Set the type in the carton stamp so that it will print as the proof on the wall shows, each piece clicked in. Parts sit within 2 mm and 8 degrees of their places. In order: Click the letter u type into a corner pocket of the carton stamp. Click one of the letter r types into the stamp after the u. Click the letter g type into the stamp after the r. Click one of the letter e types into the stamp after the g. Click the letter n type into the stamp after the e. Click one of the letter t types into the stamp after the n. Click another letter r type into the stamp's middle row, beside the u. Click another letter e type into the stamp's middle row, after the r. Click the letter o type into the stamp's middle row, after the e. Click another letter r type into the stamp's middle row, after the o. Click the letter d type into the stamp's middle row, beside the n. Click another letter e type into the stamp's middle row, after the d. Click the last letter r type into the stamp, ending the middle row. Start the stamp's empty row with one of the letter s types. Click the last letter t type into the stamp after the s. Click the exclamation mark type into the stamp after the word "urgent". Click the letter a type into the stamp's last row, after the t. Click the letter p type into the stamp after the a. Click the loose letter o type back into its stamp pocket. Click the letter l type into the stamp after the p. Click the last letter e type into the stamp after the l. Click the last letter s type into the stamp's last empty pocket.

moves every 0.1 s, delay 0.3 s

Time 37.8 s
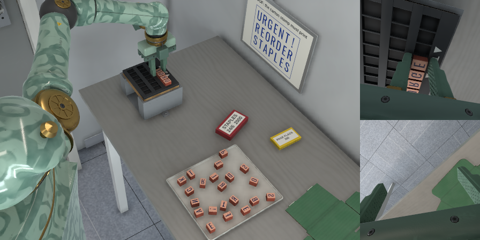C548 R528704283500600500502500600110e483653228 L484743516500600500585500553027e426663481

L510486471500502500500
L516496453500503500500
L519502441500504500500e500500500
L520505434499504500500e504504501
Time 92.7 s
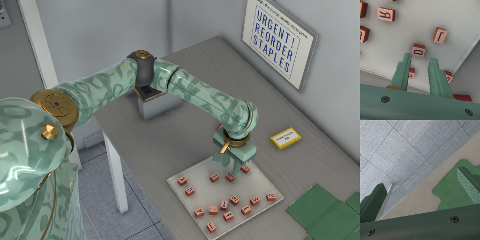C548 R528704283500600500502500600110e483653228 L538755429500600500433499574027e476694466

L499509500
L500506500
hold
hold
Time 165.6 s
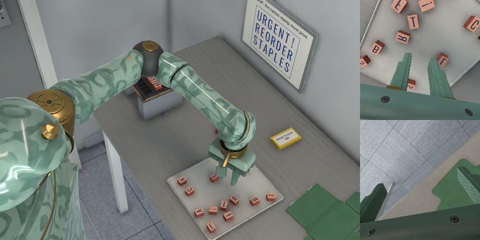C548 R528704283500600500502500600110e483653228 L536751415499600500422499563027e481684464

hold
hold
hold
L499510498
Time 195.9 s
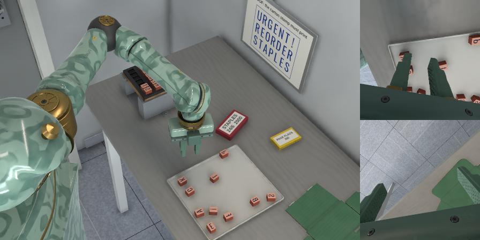C548 R528704284500600500502500600110e483653228 L511745432499600500599500516027e454676479

L521513453500510499500
L515512467499508499500
L508511480499505499500
L504506491499503499500
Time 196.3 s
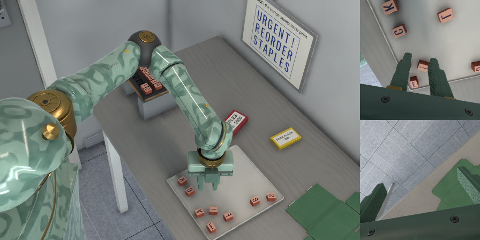C548 R528704283500600500502500600110e483653228 L522751408499600501600501501027e479678467

hold
hold
hold
hold
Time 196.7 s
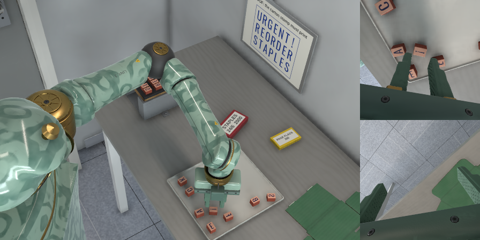C548 R528704283500600500502500600110e483653228 L526754400499600500600501494027e488681459

L499510503
L499520504
L499520503
L500514501
L500509500
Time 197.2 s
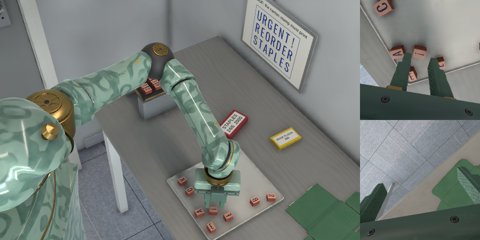C548 R528704283500600500502500600110e483653228 L525759401499600500600501494027e487683459

L500505500
L499503500
hold
hold
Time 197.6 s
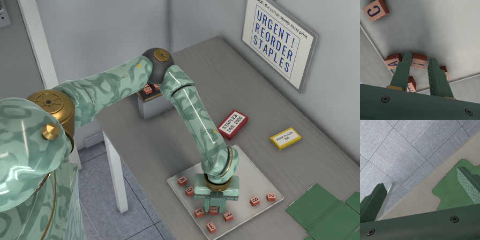C548 R528704283500600500502500600110e483653228 L525763402500600500600500494027e487685459

L500499500500500500473
hold
hold
hold
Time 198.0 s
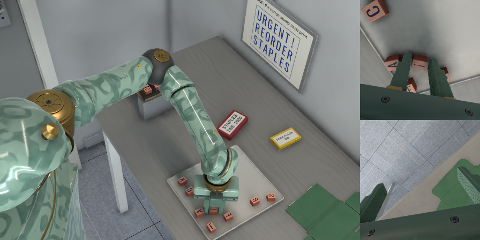C548 R528704283500600500502500600110e483653228 L525764402500600500600500494026e487686459

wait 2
L499486500
L499473501
L497464507500499500500
L493461516500497500500
L488461531500495500500
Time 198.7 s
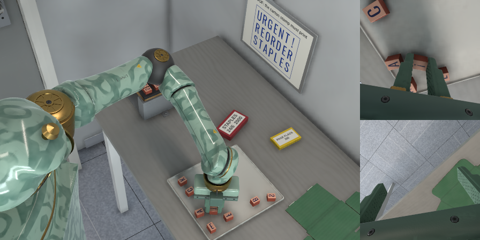C548 R528704283500600500502500600110e483653228 L525762402500600500600500494021e487685459

L483464543501493501500
L480470552501492501500
L478476556500493501500
L478481558500493501500
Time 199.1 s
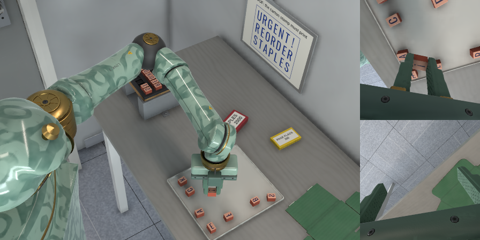C548 R528704283500600500502500600110e483653228 L523746408501600499600499498021e480677466

L477484559501492501500
L477487560501492500500
L477490560501493500500
L477492561501493501500
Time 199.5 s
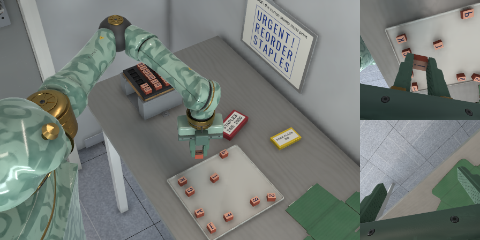C548 R528704283500600500502500600110e483653228 L514735431500600499600500509021e459674478

L477494561501492501500
L477496561500492500500e462506500
L476497561500492500500e467508499
L476498561501492500500e473507497
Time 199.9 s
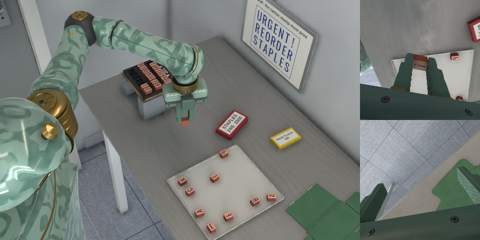C548 R528704283500600500502500600110e483653228 L504730456500600499598500520021e437675482

L477499562501492500500e479504497
L477501562501493500500e486504498
L477503562501493500500e490504498
L476505561501492500500e494503499
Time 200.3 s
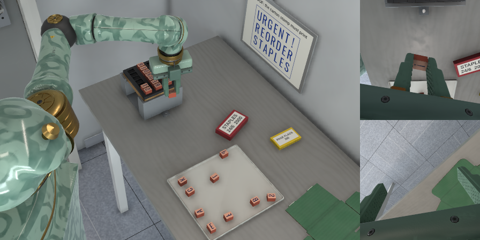C548 R528704283500600500502500600110e483653228 L495729481500600499595500531021e422677481

L476507560501492500500e501503501
L479509555502492500500e506501502
L482511547502493501500e509500503
L487512533502494500500e508500502
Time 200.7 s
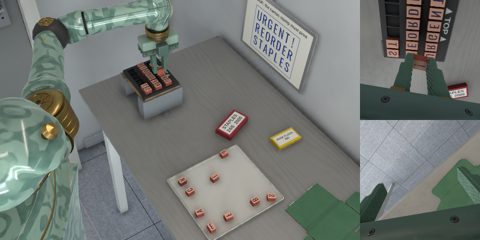C548 R528704283500600500502500600110e483653228 L485730507500600498591501541021e418679480

L492511521501496500500e506501501
L495507510501498500500
hold
hold
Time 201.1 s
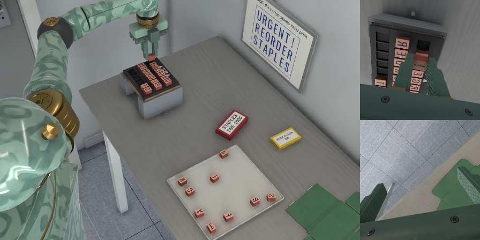C548 R528704284500600500502500600110e483653228 L477734526500600499587501550021e421679481

hold
L501507500500499500500
L501513500
L500513500500499500500
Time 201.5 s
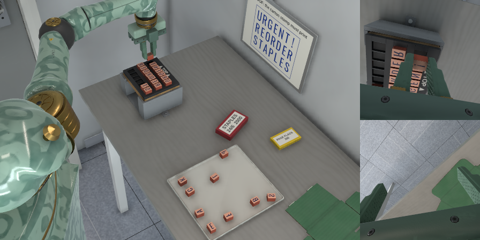C548 R528704283500600500502500600110e483653228 L476736528500600500586500552021e422679481

L500509500
hold
L500501500
hold
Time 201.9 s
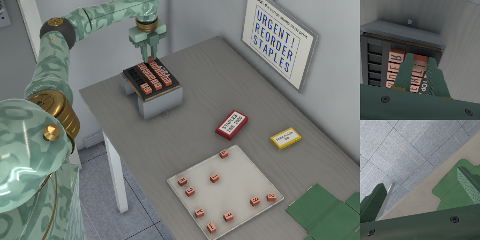C548 R528704283500600500502500600110e483653228 L476740528500600500585500553021e422679481

hold
L500500500
L500499500
hold
L500499499
L500500499
L500501499
L500501500
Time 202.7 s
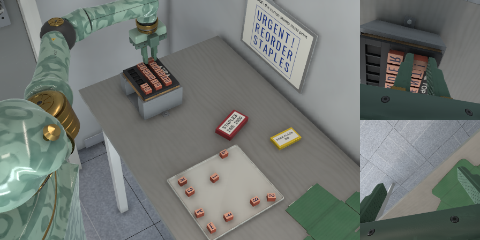C548 R528704283500600500502500600110e483653228 L476741528500600500585500553021e422679481

hold
hold
L499506500
L499512500
L500510500
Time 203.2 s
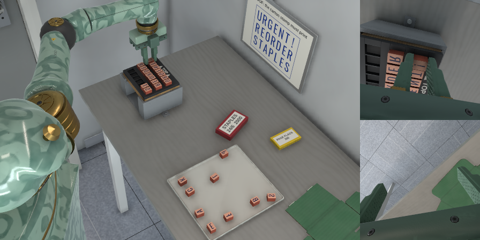C548 R528704283500600500502500600110e483653228 L477742528500600500585500553021e423679481

L499508500
L499505500
L499501500
L499500500
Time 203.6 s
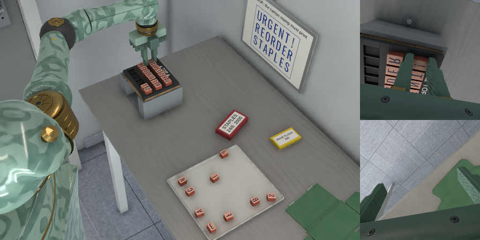C548 R528704283500600501502499600110e483653228 L477743528500600500585500553021e423679481

hold
hold
L500500500500500500510
L500500500500500500506
